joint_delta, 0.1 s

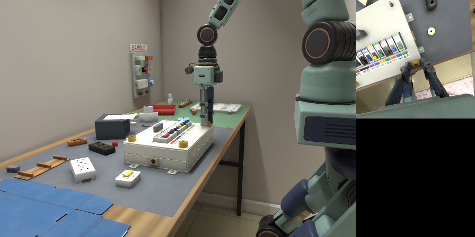R joints 48 25 38 130 -28 33 -162, 380 -85 872, 0 1 -100, -11 -99 -1, 34. Torso joints 340. Base. Camera 140 797 1093, 36 -90 -23, -93 -36 -2

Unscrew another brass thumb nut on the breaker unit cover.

R497501496497503500512500 B500500500
